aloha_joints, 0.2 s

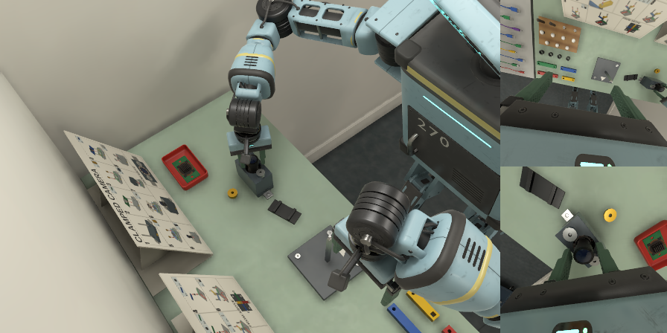R joints 85 71 -84 114 79 -81 159, 400 -374 107, 0 0 -100, 90 -45 0, 46. L joints 115 22 -70 84 98 -115 65, 485 116 405, 0 0 -100, 0 -100 0, 110. Torso joints 488. Base. Camera 761 294 1208, -26 -50 -83, -81 58 -9
[2.015, 0.392, -1.222, 1.458, 1.708, -2.005, 1.127, 1.00, 1.490, 1.245, -1.472, 1.982, 1.382, -1.412, 2.779, 0.42, 0.488, 0.000, 0.000, 0.000]

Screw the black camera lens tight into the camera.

[2.016, 0.392, -1.222, 1.458, 1.709, -2.006, 1.128, 1.00, 1.531, 1.247, -1.519, 1.982, 1.391, -1.398, 2.450, 0.42, 0.488, 0.000, 0.000, 0.000]
